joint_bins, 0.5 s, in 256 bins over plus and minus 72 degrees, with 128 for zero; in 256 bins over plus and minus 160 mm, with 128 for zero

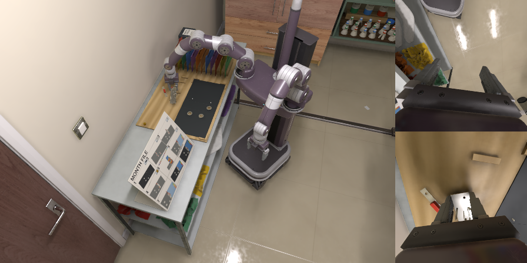R joints 49 51 16 73 0 39 -97, 377 -554 31, 0 0 -100, -75 67 0, 40. L joints 7 16 29 106 0 30 -7, 403 228 113, 0 0 -100, 0 100 0, 94. Torso joints 689. Base. Camera 1134 680 1482, -35 -47 -81, -74 67 -6

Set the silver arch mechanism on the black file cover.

137 98 132 154 128 127 147 79 128 128 128 128 128 128 128 255 128 128 128 128
